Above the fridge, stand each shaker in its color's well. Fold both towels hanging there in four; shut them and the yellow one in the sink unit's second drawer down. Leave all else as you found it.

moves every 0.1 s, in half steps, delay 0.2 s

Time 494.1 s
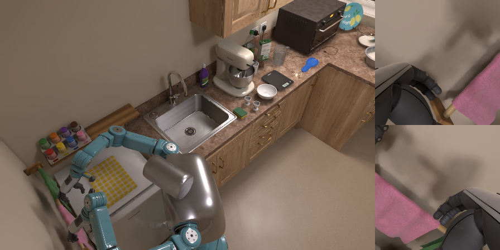C549 R344792400496600497418495444060t515509624i521584625m504585625e384777479 L366792357496600497583505556059t515490625i521416625m504416625e420773312

hold
R492504497t500502500i500499500m500499500 L493504500t500499500i500501500m500501500
R484506495500498500500t500505500i500495500m500495500 L488506500500498500500m501500500e501490506
R473510490500496500500 L479512499500496500500t501495499i500503500m500501500e503486507
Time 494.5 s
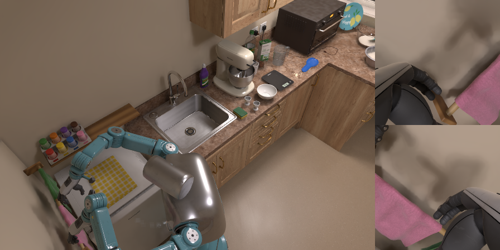C549 R344792399496600497418495443060t515509624i521584625m504585625e384777478 L367792356496600497582505557059t515490625i521416625m504416625e422773312

R465512487500496500500t500504500i500498500m500499500 L473514502500494500500t500498500i500502500m500502500e503484509
R461514487501496498500t501513498i500493499m500497499 L470516502501494498500t500498500i500502500m500501500e500484514
R458514487501496498500t500502500i500498500m500499500 L469516499501494498500t500494500i500505500m500503500e500484514
R459516486500494500500t500497500i500501500 L469516499t500499500i500501500m500501500e501486513
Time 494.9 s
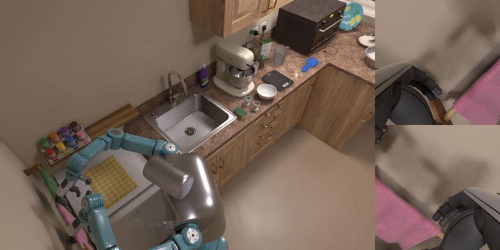C549 R339794397496600497419495441052t515514624i521580625m504581625e383779475 L363794356497600497580504559054t515487624i521418625m504417625e422771313

R461516487 L471518500502496501500t500495500i500504500m500503500e500490512
R461514487500496500500 L474520500502494501500t500502500i500499500e499490513
R461514487500496500500 L479522499m500501500e496496509
R470522488500496500500 L488526500i500499500
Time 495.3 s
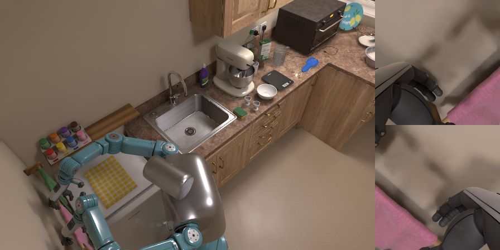C549 R330797395497600497421496438049t515515624i521579625m504580625e382780469 L356798356498600498578503562049t515484625i521421625m504419625e422768317

R479528491 L494530501
R488536497 L498534499
R496540500 L500534500
R500540500 L500532500
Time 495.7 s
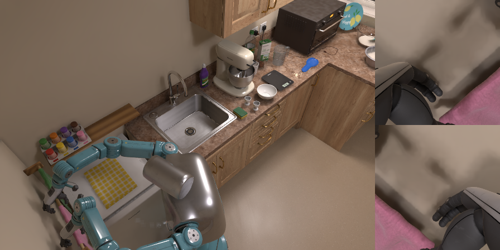C549 R324802392498600497423497436050t515514624i521579625m504580625e381782464 L353804356497600498577503564050t515486624i521421625m504420625e421769317

R500534500 L500526500
R500524500 L500518500
R500516500 L500512500
L500506500
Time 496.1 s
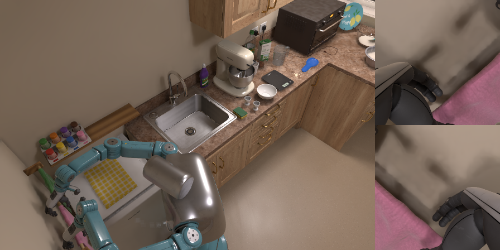C549 R323810392497600498423496437050t515514624i521579625m504580625e380787466 L353810356497600498577503564050t515486624i521421625m504420625e420772316

hold
hold
Rt500503500i500497500m500497500 Lt500497500i500503500m500503500
Rt500505500i500495500m500495500 Lt500495500i500505500m500505500
Rm500495500 Lt500495500i500505500m500505500
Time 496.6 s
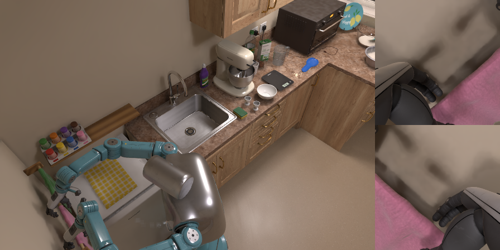C549 R323812392497600497423496437050t515514624i521579625m504580625e380788467 L353812356497600498577503564050t515486624i521421625m504420625e419773316

Rt500504500i500495500m500495500 Lt500495500i500505500m500505500
Rt500504500i500495500m500495500 Lt500496500i500505500m500505500
Ri500495500m500495500 Lt500496500i500505500m500505500
Rt500504500i500496500m500495500 Lt500496500i500505500m500505500
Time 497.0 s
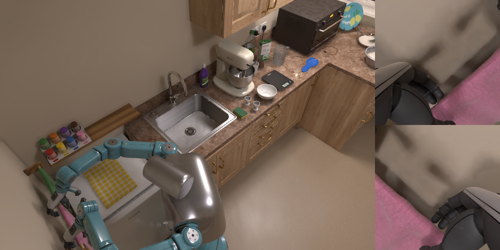C549 R323812392497600497423496437040t516519624i521574625m504574625e380788467 L353812356497600498577503564040t515481625i521426625m504426625e420773316

Rt499504500i500496500m500495500 Lt500495500i500505500m500505500
Rt499504500i500496500m500495500 Lt500495500i500505500m500505500
Rt500504500i500496500m500495500 Lt500495500i500505500m500505500
Rt500504500i500496500m500495500 Lt500495500i500505500m500505500
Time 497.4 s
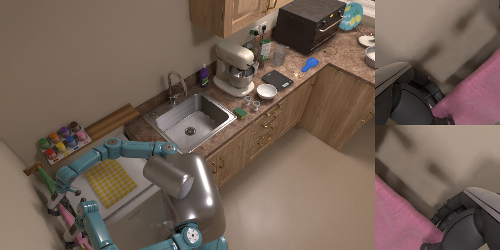C549 R323812392497600497423496437030t515523624i521568625m504568625e380788467 L353812356497600498577503564028t515476625i521433625m504433625e420773316

Rt500504500i500495500m500495500 Lt500495500i500506500m500505500
Rt500504500i500495500m500495500 Lt500495500i500506500m500505500
Rt500505500i500495500m500495500 Lt500495500i500507500m500506500
R502500501t500505500i500495500m500494500 Lt500493499i500505499m500507499
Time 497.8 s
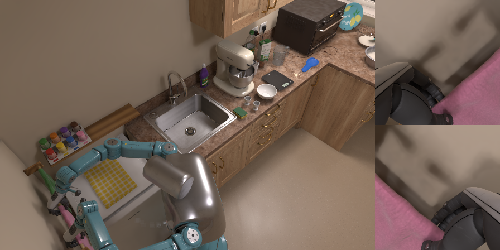C549 R323812392497600497423496437020t515528624i521563625m504562625e380788467 L353812356497600498577503564017t516470625i521438626m504437626e420773316

Rt500506500i500494500m500498499 Lt500495498i500506498m500504498
Rt500508499i500493499 Lt500489497i499510497m500506497
Rt501507498i500495498m500495498 Lt501485496i499513496m501507497
Rt501512497i499491497m500492498 Lt501484496i499514496
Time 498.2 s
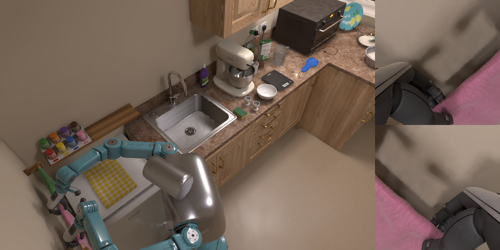C549 R323811392497600497423496436017t515529625i521560627m504561627e380788467 L353812356497600498577503564016t516470625i522439627m504439627e420772316

Rt501516495i499488496m500491497
Lm500508497
hold
hold
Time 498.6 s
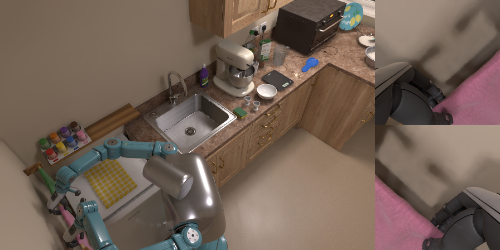C549 R323812392497600497423496436015t515530625i521560626m504560627e380788467 L353812356497600498577504564015t516469625i522439627m504439627e420772316

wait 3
R502500501 L503500502
R502496501 L503496502
R502492501 L503494502
R503490502 L503490502
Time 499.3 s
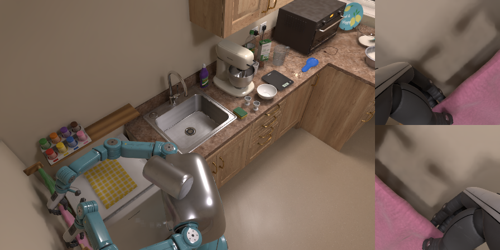C549 R323812392497600497423496436015t515530625i521560626m504560627e380788466 L353812356497600498577503564015t516469625i522439627m504439627e420772315

R503486502 L503486502
R503484502 L503484502
R503482502 L503482502t501483495
R503482502 L503482502
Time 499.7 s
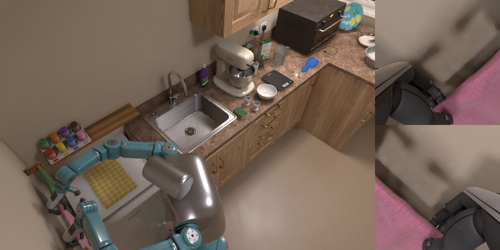C549 R323811392498600498423497436015t515530625i521560627m504560627e380787466 L353811355498600498577503564015t516470625i522440627m504439627e420772316

R503484502m501492497 L503488502
R502492501 L502496501t501490497i499509497
R500498500t501506498 L500496500t500491497i499508497
R500494500 L502494501
